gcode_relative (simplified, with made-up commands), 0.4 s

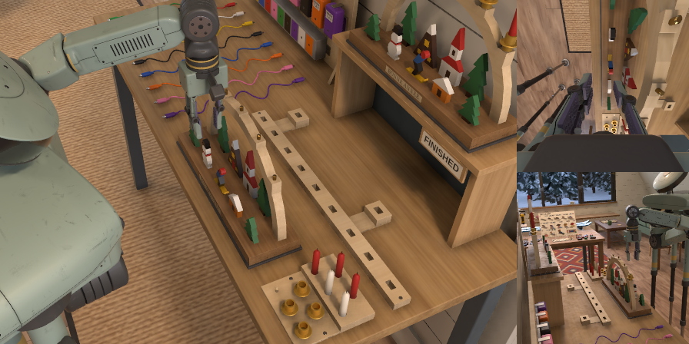R 617 123 233, 1 1 -100, 92 -38 0, 35. Base. Camera -19 -601 1004, 54 49 -69, 68 -74 1

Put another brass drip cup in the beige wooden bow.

G91 G1 X-33.0 Y-81.7 Z-37.8
